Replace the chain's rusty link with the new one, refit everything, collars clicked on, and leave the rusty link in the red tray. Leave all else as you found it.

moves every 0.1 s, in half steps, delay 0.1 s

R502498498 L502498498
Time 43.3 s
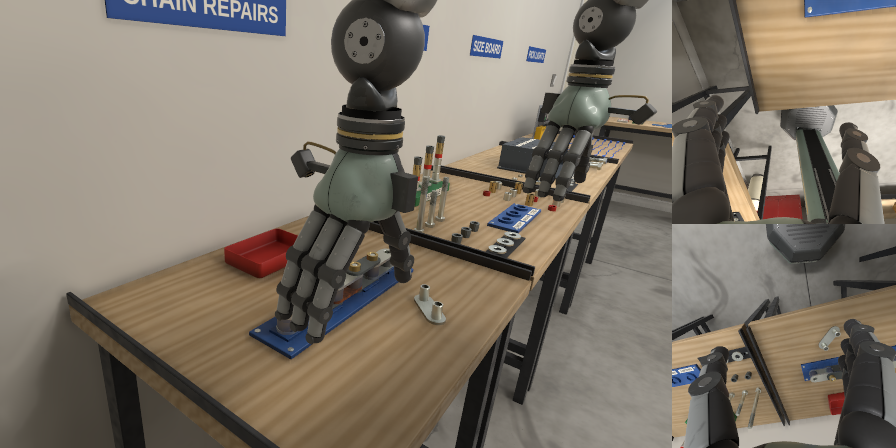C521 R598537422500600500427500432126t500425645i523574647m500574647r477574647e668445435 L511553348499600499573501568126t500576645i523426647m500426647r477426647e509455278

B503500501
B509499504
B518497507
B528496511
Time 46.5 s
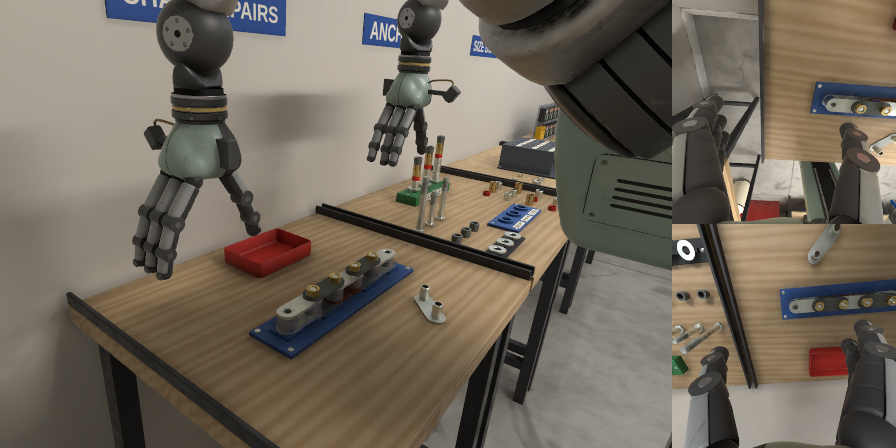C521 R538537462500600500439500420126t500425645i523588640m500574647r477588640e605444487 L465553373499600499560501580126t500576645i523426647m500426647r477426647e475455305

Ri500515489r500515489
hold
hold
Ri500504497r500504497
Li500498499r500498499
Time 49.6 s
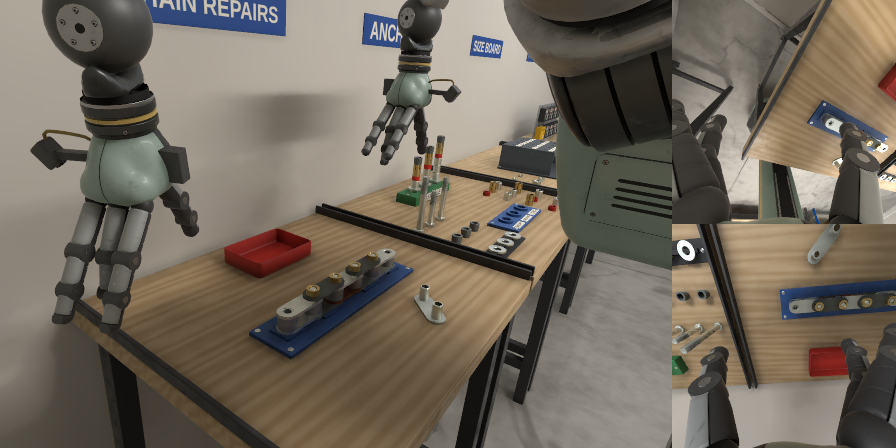C521 R538537461500600500439500420126t500424645i523603629m500574647r477603629e605445487 L457552353502598520513480597126t500576645i523397629m500426647r477397629e488456275

L503508474515470490500e523524452
L505510476515468490500e521534456
L508512481513468487500e519540456
L511516487514468485500e516544461
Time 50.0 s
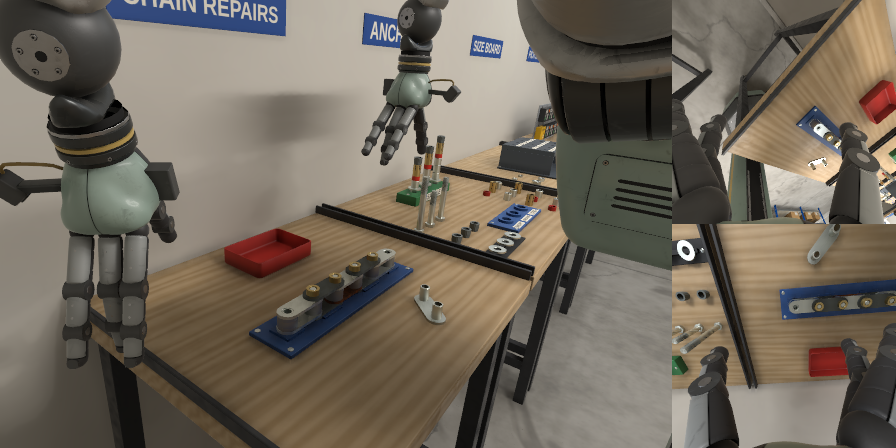C521 R538537461500600500439500420126t500424645i523603629m500574647r477603629e605445487 L457554348504595532488469594126t500576645i523397629m500426647r477397629e493464264

L515518496516468484500e516548465
L518520504516470484500e514554467
L523522514514472481500e504560478
L527524525514476479500e500564482
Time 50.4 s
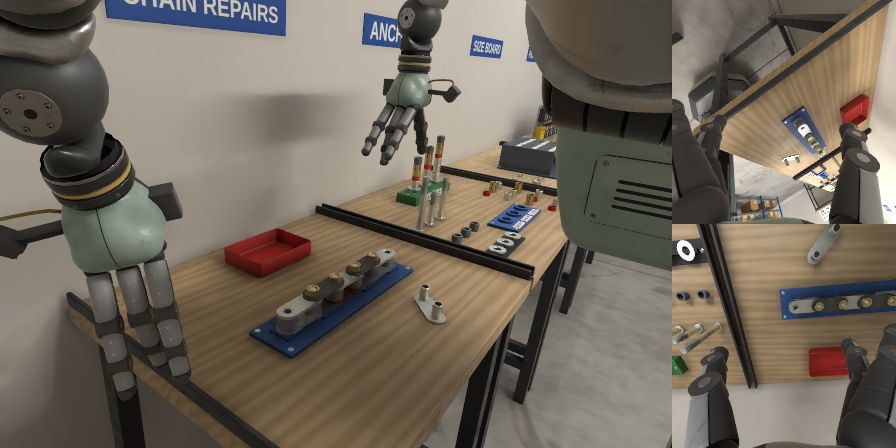C521 R538537461500600500439500420126t500424645i523603629m500574647r477603629e605445487 L461559349508589544463462584126t500576645i523397629m500426647r477397629e496475257

L531522533514478477500e497568488
L536520544514480477500e492574495
L540518555512484477500e485574504
L545514565512488477500e478570516
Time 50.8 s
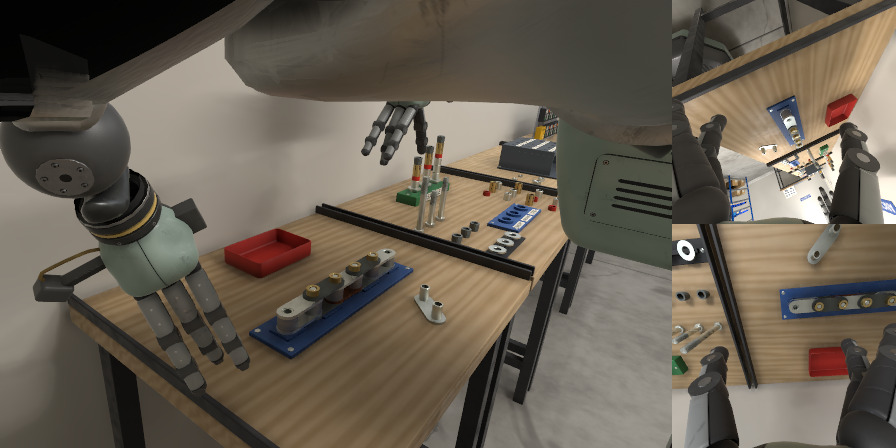C521 R538537461500600500439500420126t500424645i523603629m500574647r477603629e605444487 L467563359515582555444461573126t500576645i523397629m500426647r477397629e495490256

L549514568511492475500e478568522
L550506574511494477500e471560531
L554502576506498479500e465550541
L558500577504500478500e463546548
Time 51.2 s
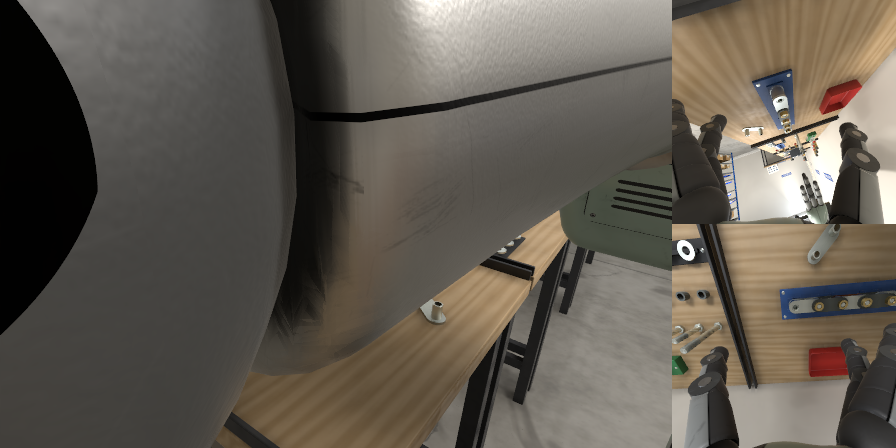C521 R538537461500600500439500420126t500424645i523603629m500574647r477603629e605445487 L479566375527574561434468568126t500576645i523397629m500426647r477397629e489502262

L558496575502502480500e462538552
L561494569500504482500e462530556
L563492565498506486500e459520562
L560492559495508489500e459508566
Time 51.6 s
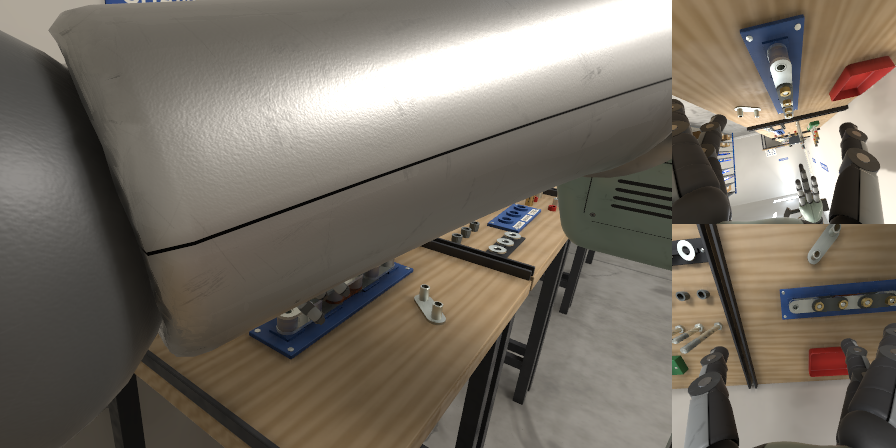C521 R538537461500600500439500420126t500424645i523603629m500574647r477603629e605445487 L491565391538570560432477570126t500576645i523397629m500426647r477397629e481508274

L559494555493508491500e461502568
L555496546489508493500e463494568
L550496538486508497500e465484569
L543498529486508501500e469476565
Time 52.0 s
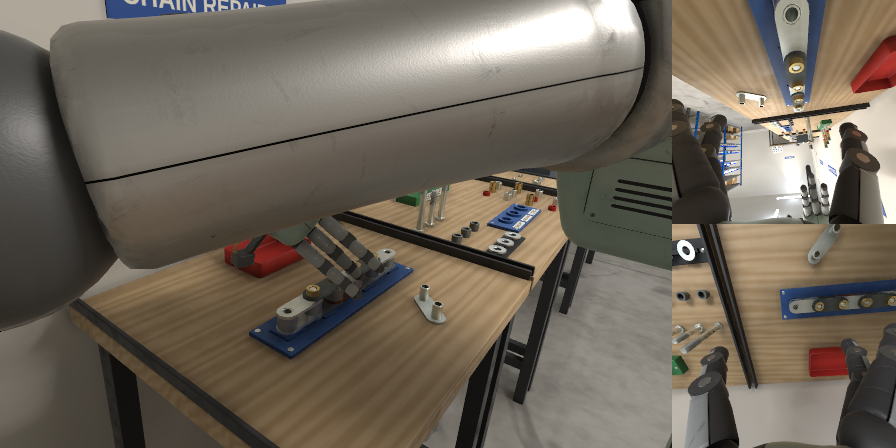C521 R538537462500600500439500420126t500424645i523603629m500574647r477603629e605445487 L503564401545572552435486575126t500576645i523397629m500426647r477397629e473507289

L538500522484506502500e473472564
L532504518481504504500e475466566
L527504511483504506500e477456562
L519506506483504508500e482456558
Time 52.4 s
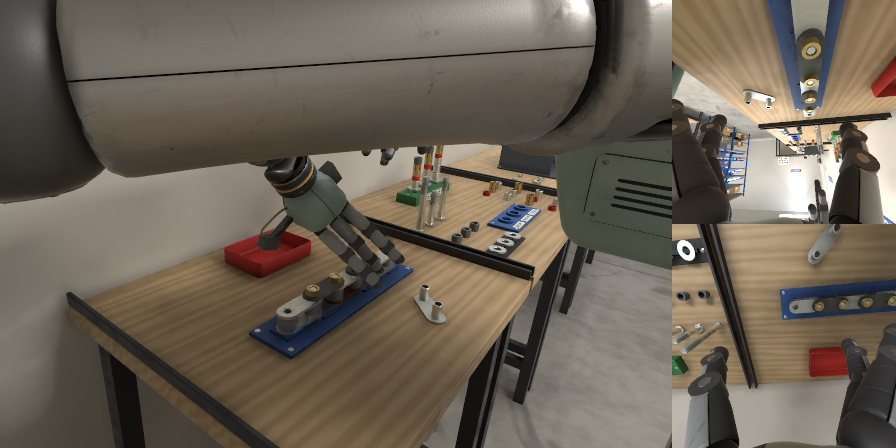C521 R539538462500600500439500420126t500424645i523603629m500574647r477603629e605444487 L510566405545579541439494579126t500576645i523397629m500426647r477397629e468499302

L512506501483502510500e486456553
L506506499483500512500e492452551
L501506494482500514500e493454548
L495506493482498514500e495452544
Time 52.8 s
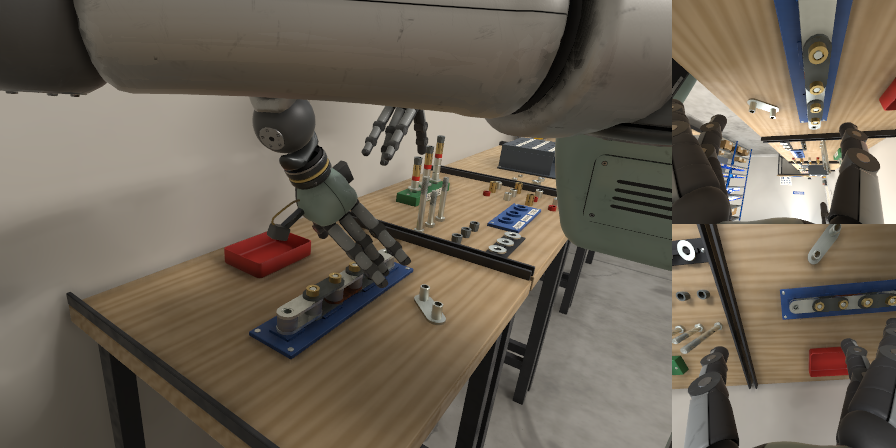C521 R539537462500600500439500420126t500424645i523603629m500574647r477603629e605444487 L511567405538588530439499580126t500576645i523397629m500426647r477397629e466489312

L491506491484498514500e500452540
L487504491486498515500e502456536
L485502490488496515500e505458533
L483502488489496513500e505460527
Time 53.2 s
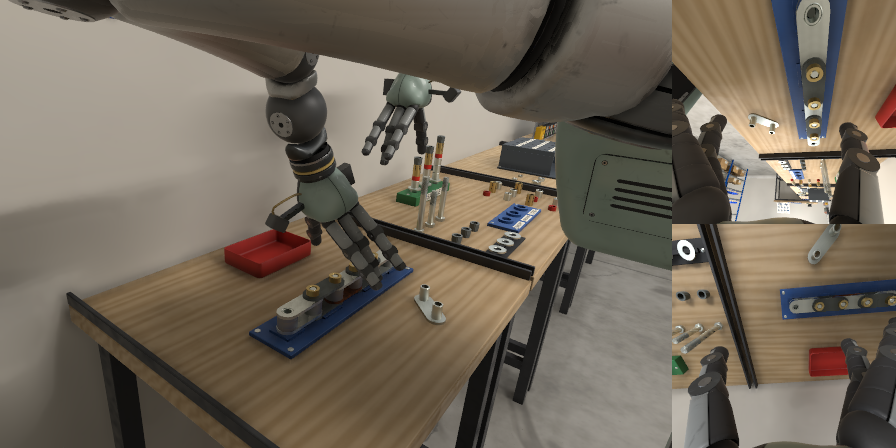C521 R539537462500600500439500420126t500424645i523603629m500574647r477603629e605444487 L507569403527594521437501578126t500576645i523397629m500426647r477397629e466479320

L485500488491496511500e507466525
L485498490491496511500e506468521
L485498490493496511500e506472519
L487498491493496509500e506474517
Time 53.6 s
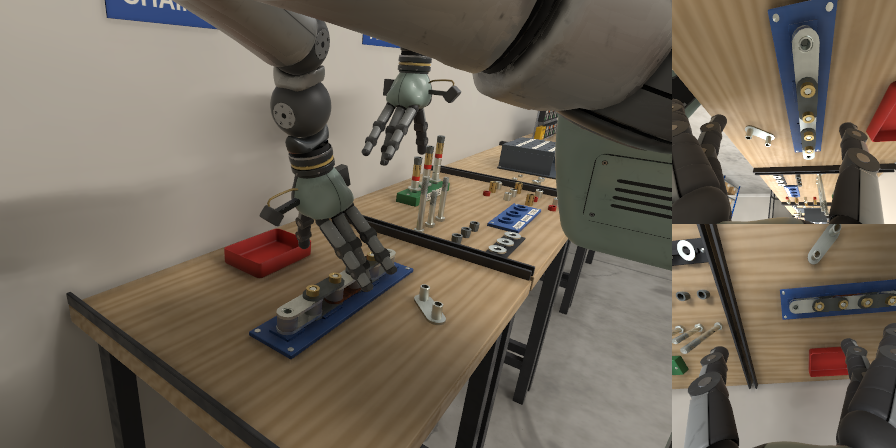C521 R539537462500600500439500420126t500424645i523603629m500574647r477603629e605444487 L503569401519597515435501576126t500576645i523397629m500426647r477397629e467472324

L489498491495498508500e505480511
L492498495497498506500e503488508
L496498496498498504500e501494506
L498498498e501496506
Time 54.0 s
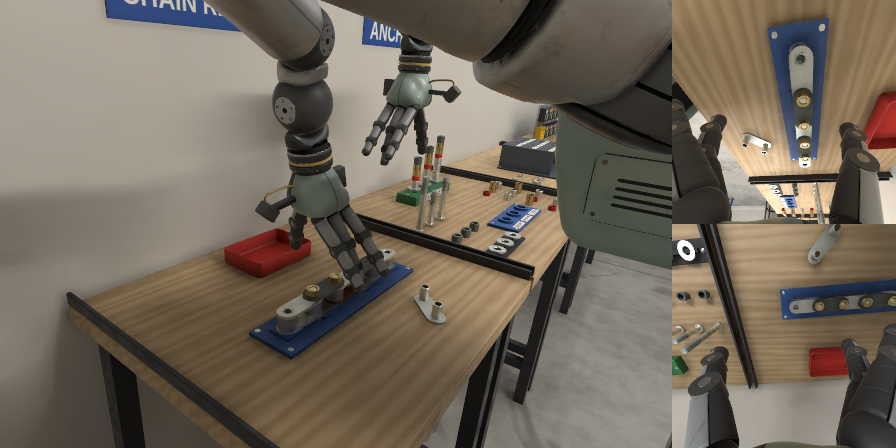C521 R539537462500600500439500420126t500424645i523603629m500574647r477603629e605444487 L501569399514598513434500575126t500576645i523397629m500426647r477397629e468469325

hold
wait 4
L502498496
hold
L502498498
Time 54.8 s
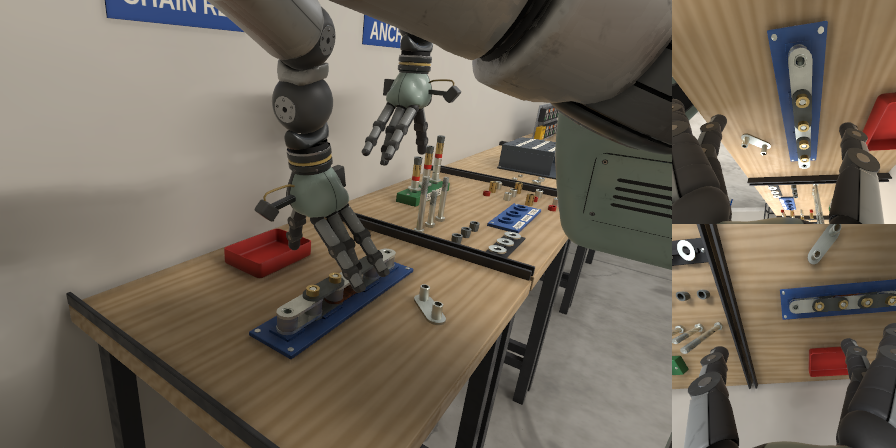C521 R539537462500600500439500420126t500424645i523603629m500574647r477603629e605444487 L501569399514598513434500575126t500576645i523397629m500426647r477397629e468469325

hold
hold
R500492496500494500500t500503500m500498500 L509492511t500497500m500503500
R499490494500486502500t500506500m500494500 L515490526498502500500t500494500m500506500
R495504489498476504500t500509500m500491500 L525506547496502498500t500491500m500509500
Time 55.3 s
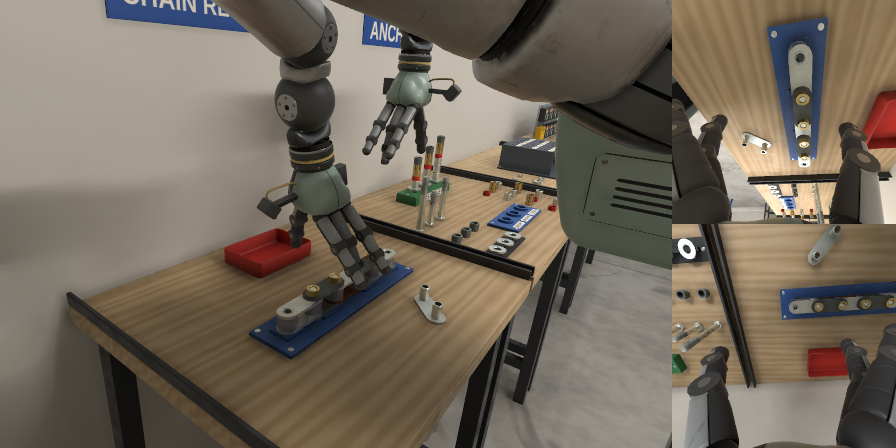C521 R538536461500600500443500418126t500427645i523603629m500571647r477603629e605444486 L502568402514598512434500575126t500573645i523397629m500429647r477397629e469468329

R495522487498468504500t500510500m500490500 L535528566496500498500t500490500m500510500
R493532487498464504500t500510500m500490500 L538538576496500498500t500490500m500510500
R492532485498462504500t500508500m500490500 L538538578496502498500t500492500m500511500
R494530485498464504500t500506499m500489499 L538538574496502498500t500494500m500511500e526528595
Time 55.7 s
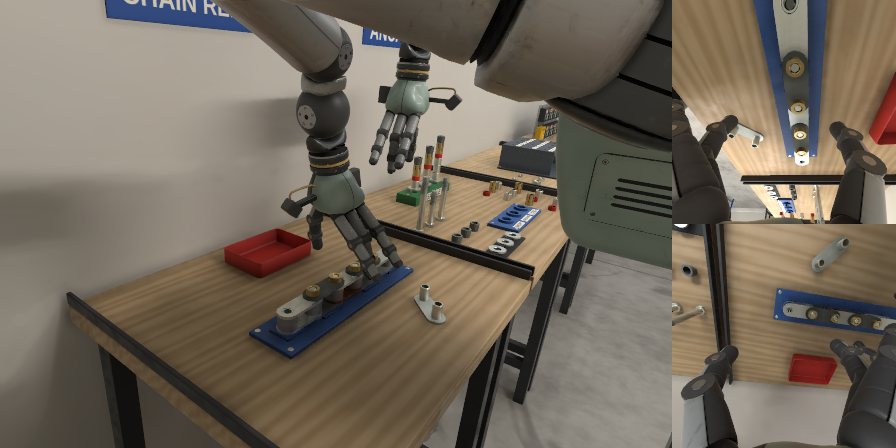C521 R536542459498600497467497406102t500439646i523603629m500558647r477603629e603447488 L510575418517598509435505576102t500561646i523397629m500442647r477397629e472473349

R494530483495464506500t500506499m500489499 L539538571496502498500t500494500m500511500e529528588
R494530483495464506500t500506500m500489500 L529534551498500498500t500494499m500511499e523526563
R494532483498464504500t500507500m500489496 L519528530500500498500t500493499m500511494e516520538
R492530483498464504500t500508500m500489491e480510500 L507516511t500492499m500511490e506514517
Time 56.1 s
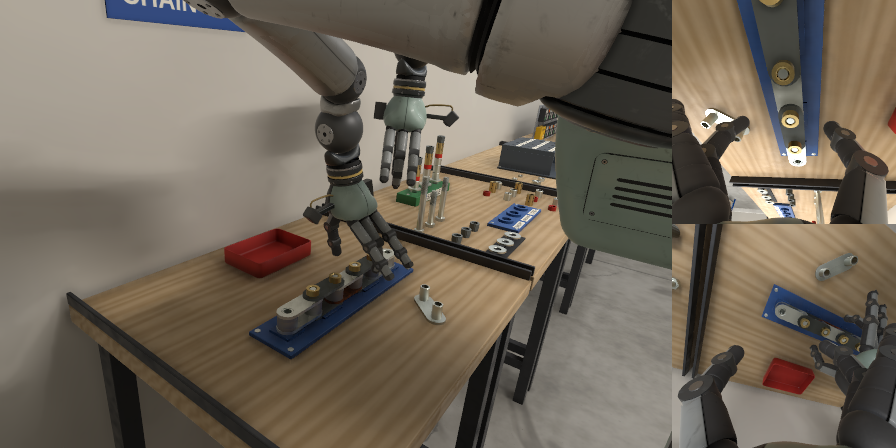C521 R534550456496600494494493400082t500445645i523603629m500544646r477603629e600450489 L516583430518598506435507576081t500554645i523397629m500456645r477397629e477478363

R492530481497464506500t500509500m500489487 L502504500t500491500m500511487
R490528483497464506500t500509497m500490488 Lt500491497m500510489
R492530483498464504500t500509494m500491493 Lt500491494m500510494
R492530485498464504500t500509491m500491497 L500498498t500491490m500509497
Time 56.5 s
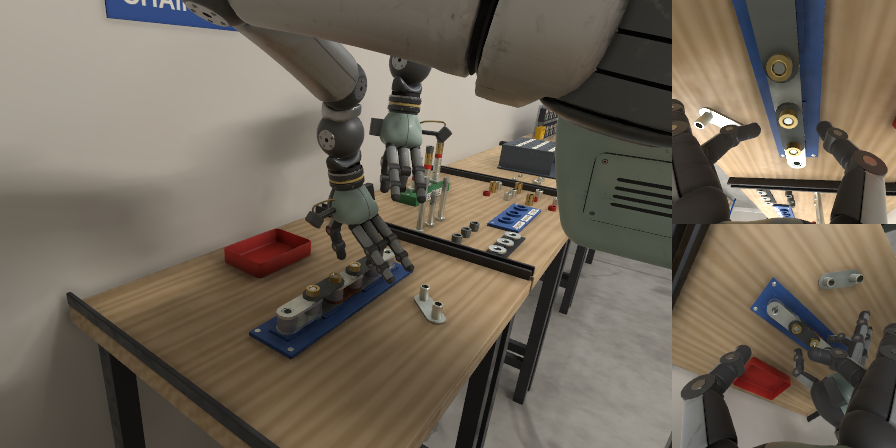C521 R532556452495599490522492403057t500455643i523603629m500530632r477603629e596453489 L516584430519598507435507576057t500544643i523397629m500470632r477397629e477479364

R494532485497464506500t500509488m500497499 Lt500491488m500503499
R494530485497464506500t500510488m500496499 Lt500490489m500503499
R492530483498464504500t500510492e476512495 Lt500491493m500502500
R492530483498464504500t500508496e473512493 Lt500492497
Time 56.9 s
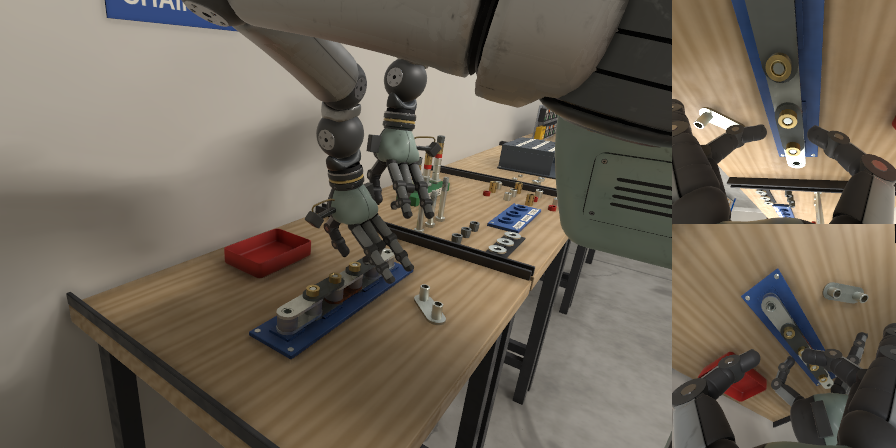C521 R530564449495599487548491413039t500468629i523603629m500525630r477603629e592456489 L516584430519598507435507576039t500532630i523397629m500475631r477397629e477479364

R494530483498464504500t500506499 Lt500493499
R492530483497464506500t500499503i500498502m500491497r500498502e477530504 Lt500500502i500502502m500509496r500502502
R492532485497464506500t500503501i500500499m500499500r500499500e481540508 Lt500497501i500501500m500501500r500501500
R494532485498464504500i500500499r500500499e477534504 Lt500498500i500500499m500499501r500500499
